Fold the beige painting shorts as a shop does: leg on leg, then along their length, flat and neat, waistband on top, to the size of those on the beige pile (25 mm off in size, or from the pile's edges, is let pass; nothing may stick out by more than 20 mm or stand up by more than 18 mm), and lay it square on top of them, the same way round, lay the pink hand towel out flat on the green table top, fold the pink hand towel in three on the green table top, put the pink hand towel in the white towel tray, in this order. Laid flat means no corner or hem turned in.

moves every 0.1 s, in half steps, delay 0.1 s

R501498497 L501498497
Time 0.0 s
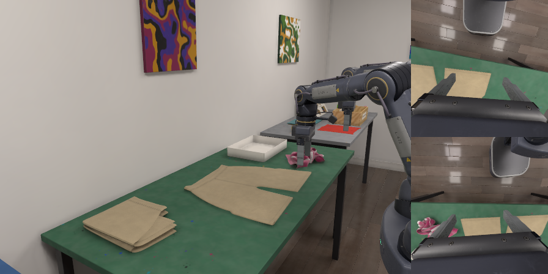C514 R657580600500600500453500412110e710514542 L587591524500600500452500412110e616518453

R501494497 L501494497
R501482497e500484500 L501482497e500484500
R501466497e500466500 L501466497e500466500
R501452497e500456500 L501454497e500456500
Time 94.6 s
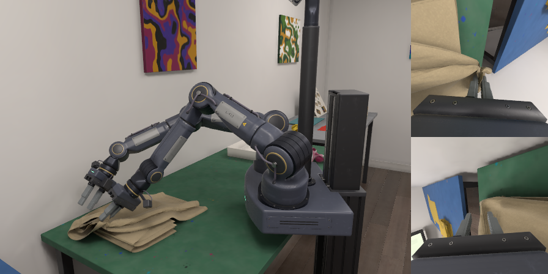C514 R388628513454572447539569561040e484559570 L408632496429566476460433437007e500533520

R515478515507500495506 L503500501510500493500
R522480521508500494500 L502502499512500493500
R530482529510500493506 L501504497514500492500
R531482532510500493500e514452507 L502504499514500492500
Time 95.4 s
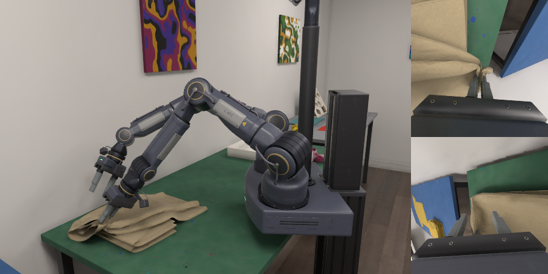C514 R398620524461582458544557569064e488541575 L408634496437577490453452426007e496529512

R532482534512498493506 L504502498513500490500
R531482532510498493500 L502500499515500489500e490502487
R532484530509500492503 L503502503514502492500e486500478
R536496524515500489500 L504502498512500493500
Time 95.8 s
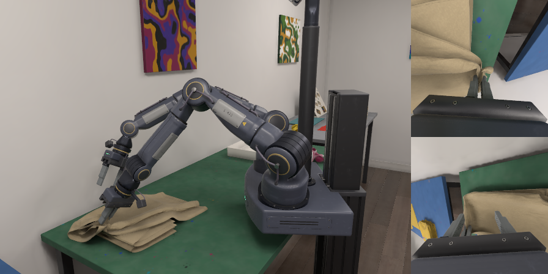C514 R404616532465587464547549574073e492533577 L408635496443582498450463421007e495529509

R540506518518500490503 L504502500510500493500
R544512516519502489500 L503502501510500493500
R545510513519500489504 L502502499510500493500
R545512513519500489500 L502502499510500493500
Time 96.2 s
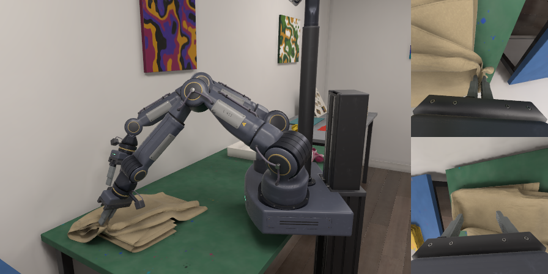C514 R413618536472593476550535579080e495527574 L408635497447585505448472419006e493529507

R544512516519500489503 L503500501511500495500
R546512515519500489500 L503500501511500495500
R545512513519500489503 L502500499510500493500
R543512514519500489500 L503500501510500493500
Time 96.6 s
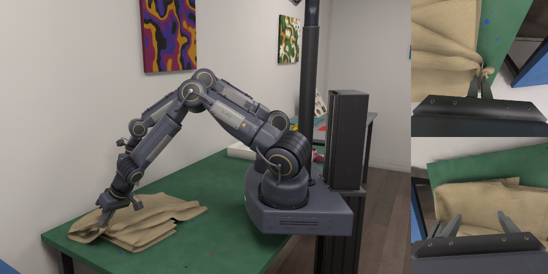C514 R422621540480597490552519583086e497523569 L409636496451586511448481417006e491529503

R543510514518500490504 L503502501510500493500
R546512515519502489500 L502502499510500493500
R541510515518502490500 L503500501508500494500
R527506508512500493500
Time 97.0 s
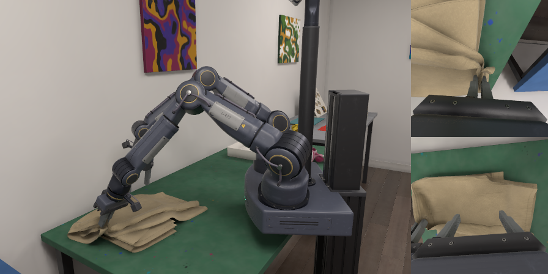C514 R430623543486599503554505584090e499520563 L408637497455588517447489416006e489530501

L502498499502500499500
R503500501
hold
hold
hold
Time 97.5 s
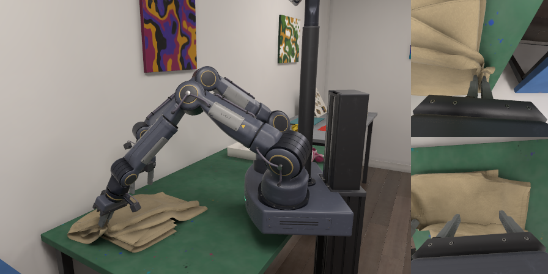C514 R433624544489599508554499584090e500520561 L408637497456588519447491416006e489530500

L503500501
L503500503
hold
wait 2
R504516494497500497496 L502498499504500498500
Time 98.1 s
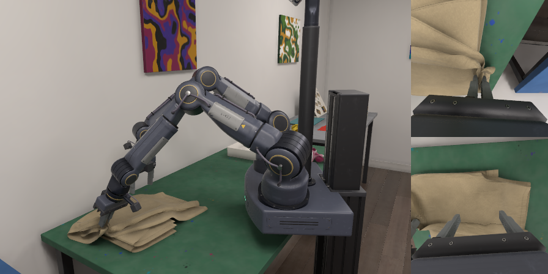C514 R433624544489599508554499584090e500520561 L409637497456588519447491416006e489530500

R503534488492500492493 L502498499505500496500
R503544486492500491500 L502498499507500495500
R503542486493500490495 L503498501507502497500
R503540486494500492500 L503498501507500497500
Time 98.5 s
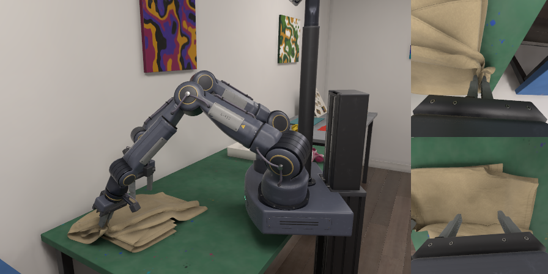C514 R434631542494600504554500584083e496525562 L409637497458588521446495416006e488531499

R503538488492500492500e481538495 L502498499507500495500
R506532489e487528495 L503500501509500492500
R509524490 L503498501514500492500
R511520491500500500500 L502498499516500491500
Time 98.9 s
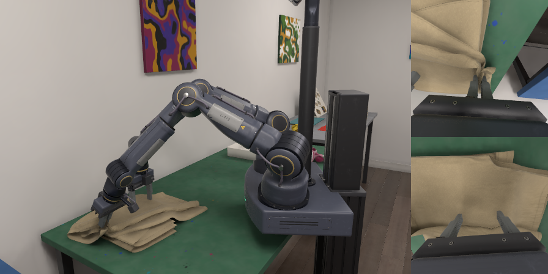C514 R434638539500600500554500584080e493532561 L409637497461588526446501416006e487531496

R513518490 L502498499516500491500
R519512488 L503500501510500493500
R524502485 L503498501
R528496484
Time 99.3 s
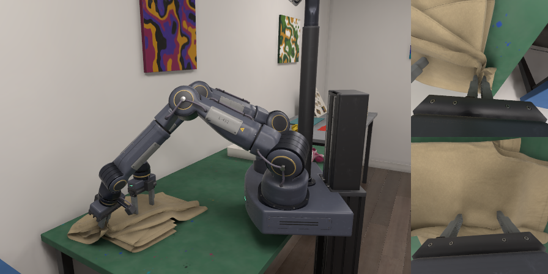C514 R437643536500600500554500584080e492533560 L409637497467587536447514416006e485533492

R530498483
R528498484
R528498484
R530498483
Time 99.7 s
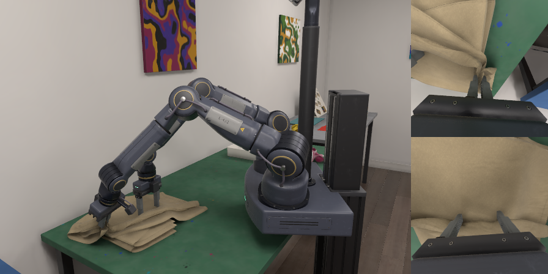C514 R442643533500600500554501584080e494530558 L409637497467587536447514416006e485533492

R529498481
R528498484
R528500484
R529498481
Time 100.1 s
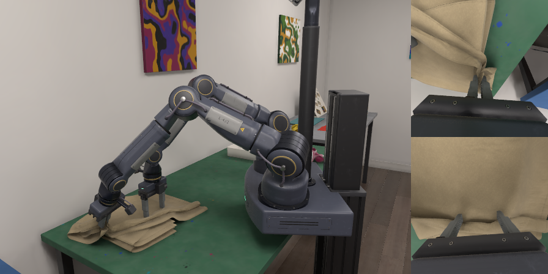C514 R448643529500600500554500584080e496527555 L409637497467587536447514416006e485533492

R529498481
R529498481
R528500484
R532500482
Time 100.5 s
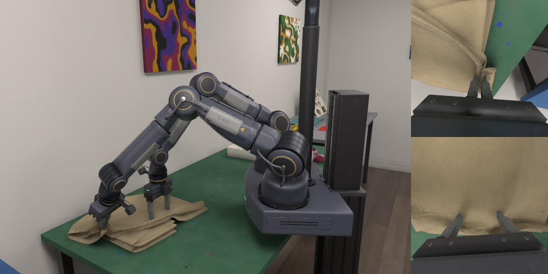C514 R453643525500600500554501584080e498525552 L409637497467587536447514416006e485533492

R533498480
R534498479
R533496480e512492477
R532496482
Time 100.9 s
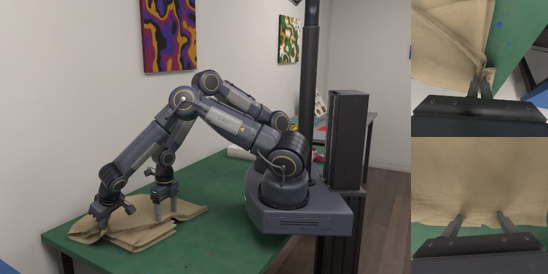C514 R461643520500600500554500584080e501523549 L409637497467587536447514416006e485533492

R533494481
R524476485
R516454491
R512444493
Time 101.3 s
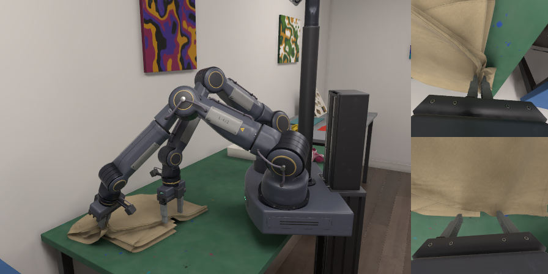C514 R467641517500600500554501584080e505519546 L409637497467587536447514416006e485533492

R511448495
R507466497
hold
hold
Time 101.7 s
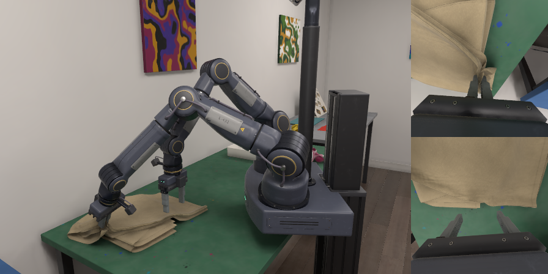C514 R469631515500600500554501584080e509513548 L409637497467587536447514416006e485533492

hold
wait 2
R502500504
hold
hold
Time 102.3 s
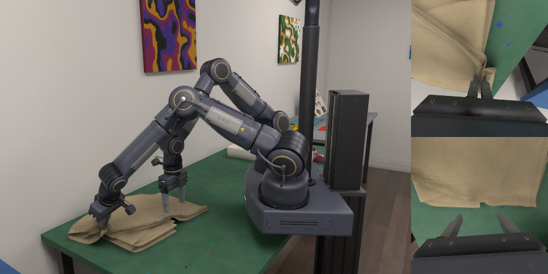C514 R469631516500600500554500584080e509513548 L409637497467587536447514416006e485533492

hold
R500494504 L501498497498500501500
R495488509498500501500 L497496493
R489484515497500503500 L494496487496500502500
R485480522 L492494482495500504500
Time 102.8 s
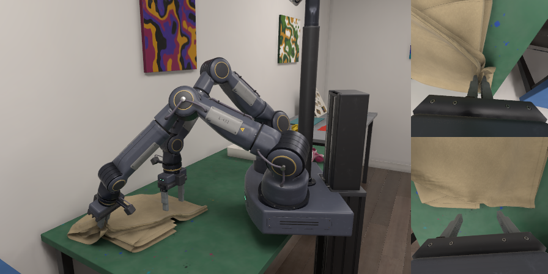C514 R468629517499600499554501584080e509512549 L408637495467588535447513416006e485533492

R483478527497500503500 L491494480493500505500
R480474530497500503500 L487492475493500505500
R478474531497500503500 L487492475493500505500
R476472530495500504500 L486490473492500506500
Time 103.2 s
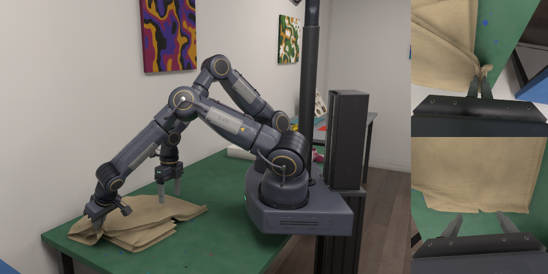C514 R463625522497600497554504584080e510510555 L405636491464588531446507416007e484533491

R477474527495500504500 L487490475492500506500
R475474528498500505500 L490490476492500506500
R476478525498500505500 L489492474492500506500
R473476524495500504500 L489490474492500506500
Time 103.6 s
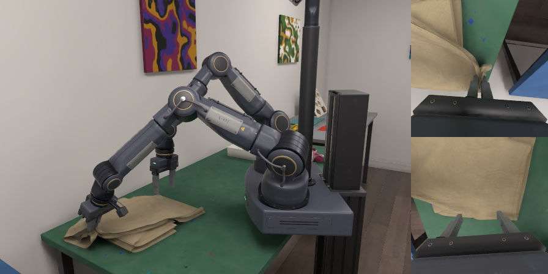C514 R457619529494600494553508584080e510508562 L403634485460588525446500416007e484534491

R473476524495500504500e500498520 L490490476493500505500
R472476525 L488488477493500505500
R471478523497500503500 L488488477492500506500
R470480522495500504500 L488490477492500506500
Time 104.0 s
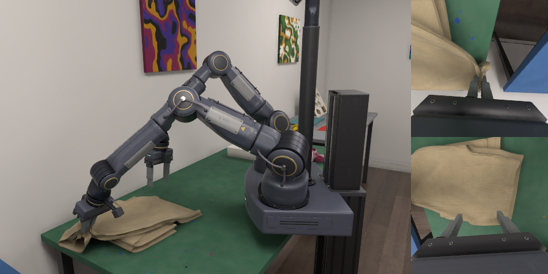C514 R451614534491599491553512584080e511507566 L400632480457588521446494416007e484534490

R472480521497500503500 L491490478492500506500
R469480520497502503500 L490488476493500503500
R467480520 L490488476493500503500
R467480520496500502500 L490488476493500505500
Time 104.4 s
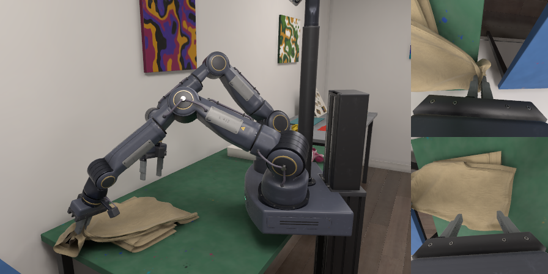C514 R445611537489599489553515583080e510507571 L397631476455588517446488417006e484534490

R469480520 L491486478493500505500e498498490
R469480520497500503500 L491486478493500505500
R467482520495500504500 L491486480493500505500
R467484520 L491486480493498505500
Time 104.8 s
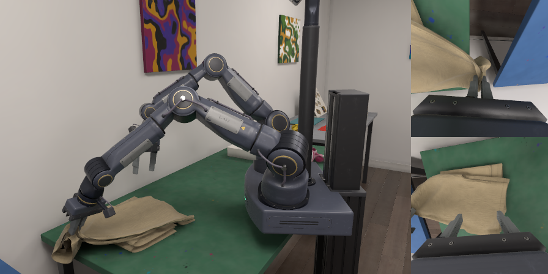C514 R437607542487598487553518583080e508509574 L395628471453587513446483417006e483533488

R466482523496500502500 L489484481493500505500
R467482520497500503500 L491486480493500505500
R466482521497500503500 L492484477493500505500
R465484519497500503500 L491484480495500504500
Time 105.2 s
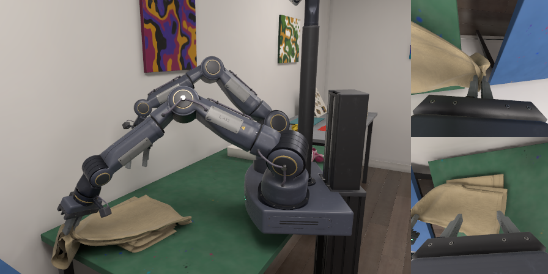C514 R429603547486598484553521582080e506512577 L392626467450586508447477418006e483533488

R464484522496500502500 L491484480493500505500
R466484521496500502500 L492484482493500503500
R469486520497500503500 L493484483493500503500
R474488516 L496486485495500504500
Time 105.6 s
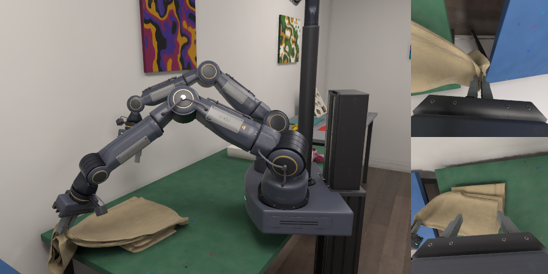C514 R421600551485597482552524582080e502516580 L390623462448585505448472419006e483533487

R481490512498500501500 L497488488497500503500
R486494508498500501500 L498490490497500503500
hold
hold
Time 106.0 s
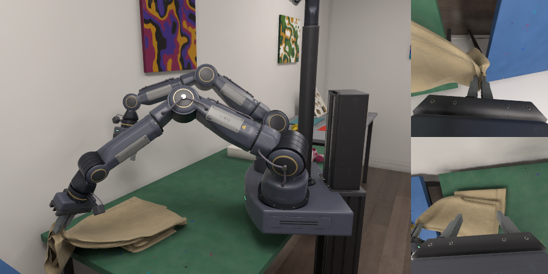C514 R416598554484597480552526582080e500519581 L389621459446584502448469420006e483533487

hold
R503498501
hold
R502500499
R500508496503502503500
R498518490508504503500
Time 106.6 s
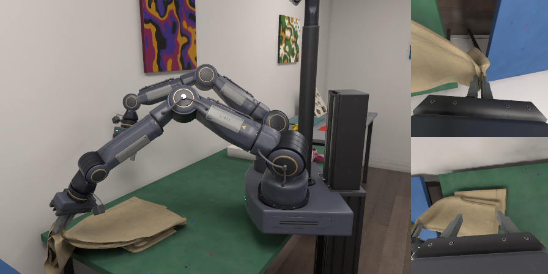C514 R416598554483597480552526582080e500519581 L389621460446584502448469420006e483533487

R496532485512506503500
R495544483518508506500
R496556480520508507500
R495564478523510508500e485524430
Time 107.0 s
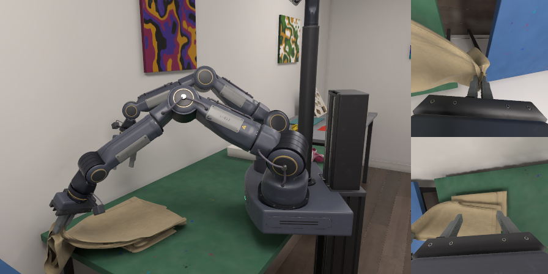C514 R414607550479597492555519581080e499521575 L389621460446584502448469420006e483533487

R494566481524512509500
R497566482523510508500
R498570486523510508500
R500570489520510507500
